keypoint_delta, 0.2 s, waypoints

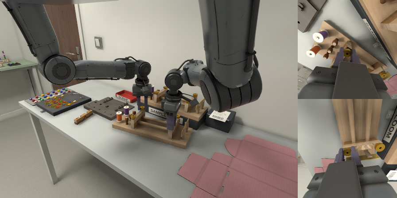R 101 410 621, 0 100 0, 39 0 92, 25. L -31 411 788, 0 100 0, 100 0 2, 25. Base. Camera 503, 0 42 91, 100 -1 0

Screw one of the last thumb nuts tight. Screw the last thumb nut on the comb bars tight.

R500500500502500528498500472 L499500500473500491526500510 B500500500
